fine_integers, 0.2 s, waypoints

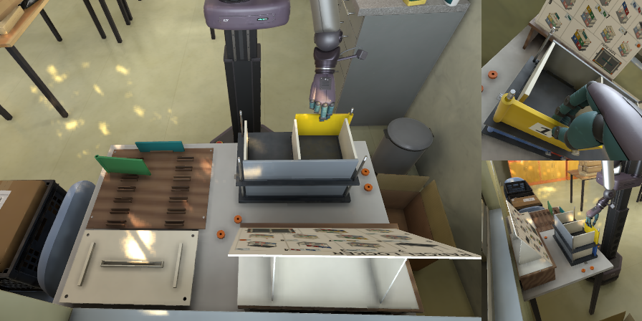R 394 288 229, 0 2 -100, 99 -10 0, 3, tips 14 37 125, 23 54 126, 6 56 125, -10 43 56, -22 42 51. Base. Camera 1056 71 917, -57 -6 -82, -3 100 -6
39404,28835,22864,-23154,-20947,-226,279,1379,3717,12509,2325,5419,12571,612,5572,12516,-1034,4292,5562,-2199,4176,5071,0,0,0

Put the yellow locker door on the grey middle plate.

39428,28759,22710,-23154,-20957,-247,0,1645,5194,12018,2170,4673,12282,545,4858,12166,-1068,4239,5597,-2161,4173,5079,24,-17,1
